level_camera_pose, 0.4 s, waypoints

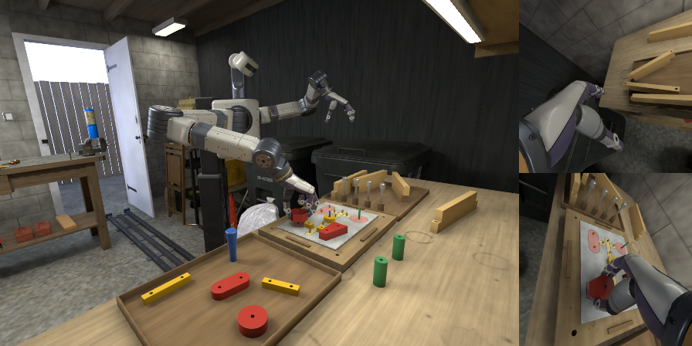R 112 317 736, -1 100 1, 97 1 25, 45, tips 15 15 124, 23 74 125, 6 75 125, -10 43 56, -22 42 51. L 386 69 1270, 0 100 0, -99 0 14, 96, tips 15 12 123, 21 -106 124, 4 -106 125, -13 -107 122, -28 -104 102. Base. Camera 384, -1 24 97, 100 4 0
R528579434499600501597501525045t500500500i500500500m500500500r500500500l500500500 L596517567500600500401500514096t500500500i500500500m500500500r500500500l500500500 B500500500

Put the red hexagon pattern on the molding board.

R528582434499600501597501525030t501522496i500489498m500490497l501500501
